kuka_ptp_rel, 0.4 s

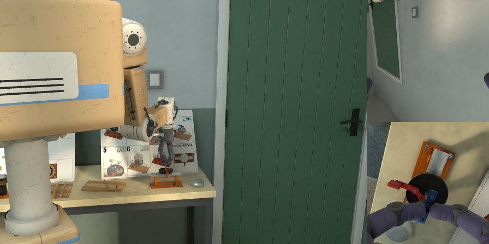R joints 11 9 54 88 -15 -102 -34, 262 -557 96, 1 0 -100, 99 -11 1, 3, tips 0 -10 130, 0 9 130. L joints 19 68 23 121 -52 42 0, 348 255 617, 32 -94 -7, 94 32 -4, 126, tips 0 75 146, 0 -74 147. Torso joints 707. Base. Camera -893 153 553, 81 -55 -21, -57 -83 1

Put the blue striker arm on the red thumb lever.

R: PTP_REL {A1 -0.13, A2 0.07, A3 -0.07, A4 -0.54, A5 -0.06, A6 0.57, A7 -0.05}
R: GRIP(0.0)
